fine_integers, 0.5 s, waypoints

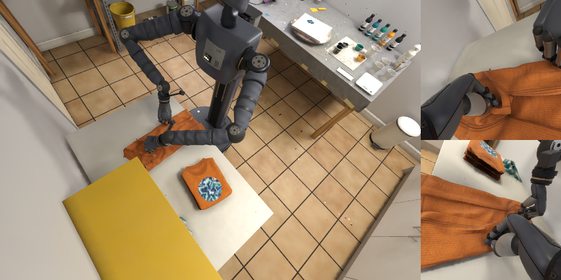R 415 -42 18, 1 0 -100, 67 75 0, 0, tips 13 51 121, 21 47 125, 3 48 126, -13 47 122, -28 49 109. L 584 23 21, 0 0 -100, -47 88 0, 0, tips 14 -57 118, 21 -43 123, 5 -49 126, -12 -47 122, -28 -49 109. Base. Camera 803 461 1040, -42 -21 -89, -65 74 13
41502,-4216,1804,11160,29301,36,0,1329,5059,12082,2095,4739,12456,347,4836,12600,-1254,4668,12175,-2775,4865,10904,58388,2277,2091,7639,-30451,15,0,1435,-5652,11846,2129,-4346,12308,482,-4879,12571,-1247,-4663,12173,-2782,-4895,10916,0,0,0

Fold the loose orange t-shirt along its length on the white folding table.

42587,-4566,5608,11415,29223,16,3302,1507,2197,12410,2207,7155,12489,313,6881,12603,-1285,6926,12228,-2848,7087,10924,59431,3024,5551,7906,-30354,-8,2790,1574,-2534,12382,2108,-7063,12500,384,-6737,12531,-1211,-6819,12182,-2802,-7354,11005,15,0,0
